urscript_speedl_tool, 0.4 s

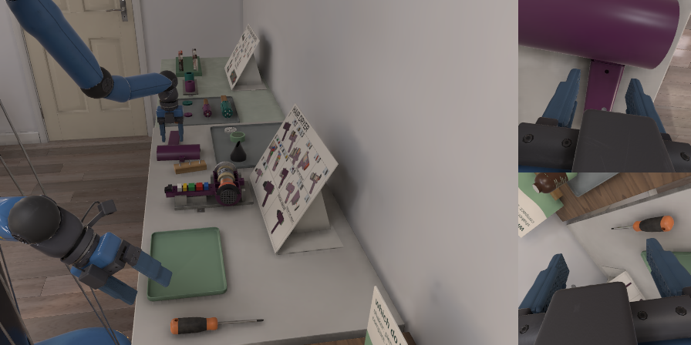R -198 588 626, 69 72 10, -72 65 24, 94. L -324 754 1609, 1 100 0, -100 1 -9, 56. Base. Camera 802, 0 49 87, 100 -1 0

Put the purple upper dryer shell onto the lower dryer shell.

speedl(in_tool([0.000, 0.000, 0.000, 0.00, 0.00, 0.00]), a=5) # right
rq_move(0) # right
speedl(in_tool([-0.005, 0.002, 0.034, 0.00, 0.00, 0.00]), a=5) # left
rq_move(104) # left
set_base([0.000, 0.000, 0.000])
